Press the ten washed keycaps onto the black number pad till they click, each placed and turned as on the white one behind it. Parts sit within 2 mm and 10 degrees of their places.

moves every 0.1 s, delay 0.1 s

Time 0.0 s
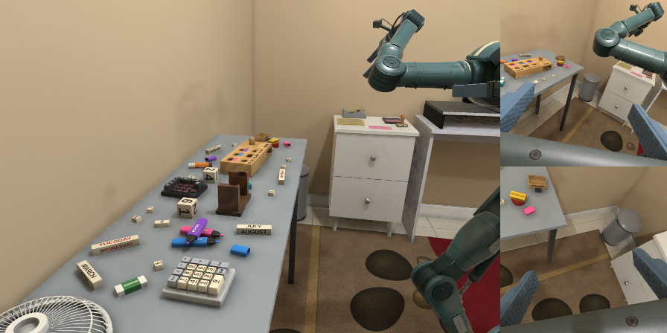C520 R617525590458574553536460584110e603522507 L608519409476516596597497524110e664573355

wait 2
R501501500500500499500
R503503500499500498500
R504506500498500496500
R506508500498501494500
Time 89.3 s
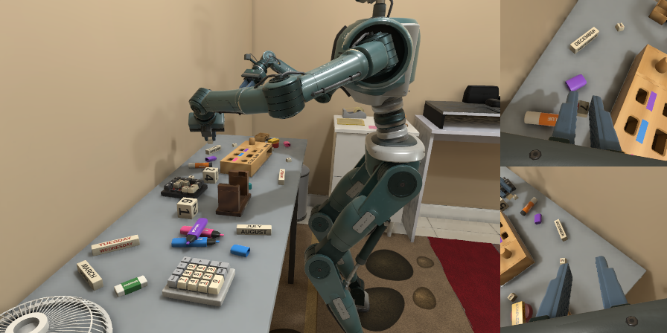C520 R495554638443564449433500575029e592556659 L469578543500571571600500500015e523529452

B499472499
B499475499
B500477499
B500479499
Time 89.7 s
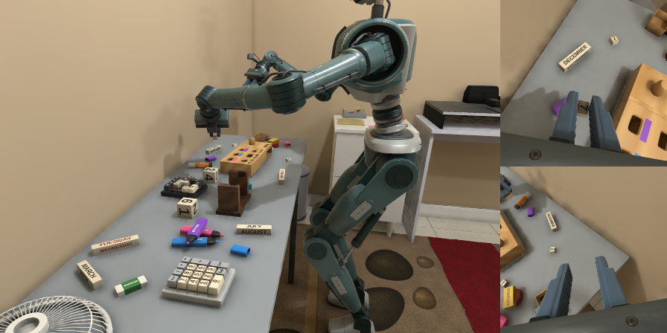C520 R499554649443564449434500575029e595556670 L472578554500571571600500500015e525529464

B500481499
B500484500
B500487500
B500490500
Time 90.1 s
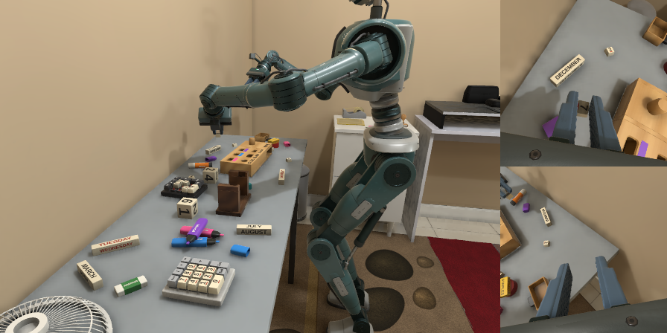C520 R500554657443564449434500575029e597556677 L474578562500571571600500499015e527529471

B500492500
B500495500
hold
hold
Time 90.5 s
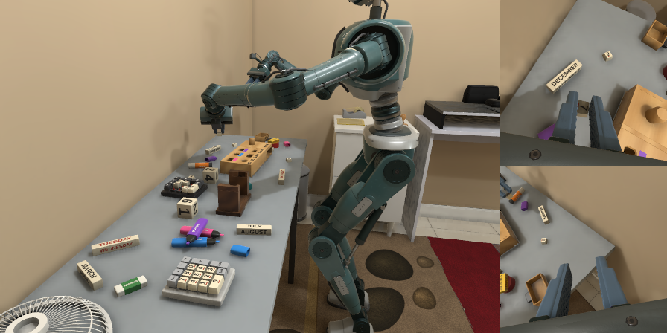C520 R501554659442564449434500575029e598556680 L474578564500571571600500499015e528529473

hold
hold
hold
L499495495500496500500
L497489490500492500500
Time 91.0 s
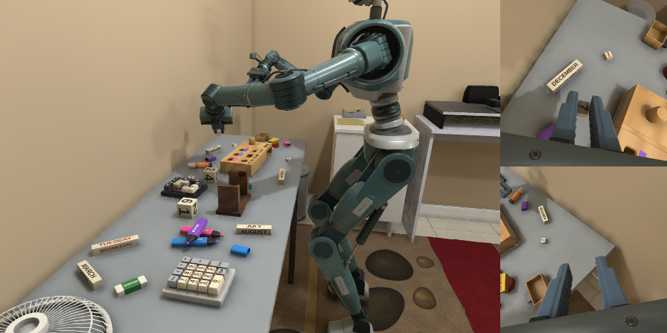C520 R501554659443564449434500575029e598556680 L474577563499571571600500502015e528529472

L496486487500489500500
L495486487500486500500
L495487486500483500500
L496488485500482500500
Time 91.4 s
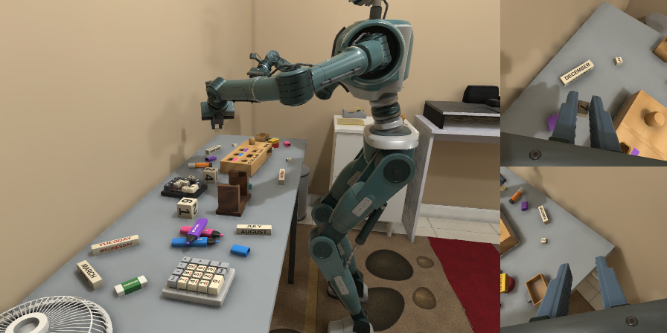C520 R501554659442564449434500575029e598556680 L472571557484571569597500523015e532524465

L496489485500482500500
L495491486500482499500
L495492487500483499500
L496494487499483500500
